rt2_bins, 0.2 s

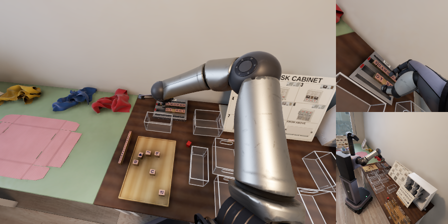R 585 -185 110, 3 -2 -100, 80 -59 3, 17, tips 13 19 104, 13 60 105, 6 37 58, -8 34 53. Base. Head -20 49. Camera 124 -29 612, 62 -22 -76, -34 -94 0

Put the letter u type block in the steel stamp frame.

0 90 149 129 129 128 76 200 128 128 128 128 128 128 128 128 129 128 128 128 128 128 128 128 128
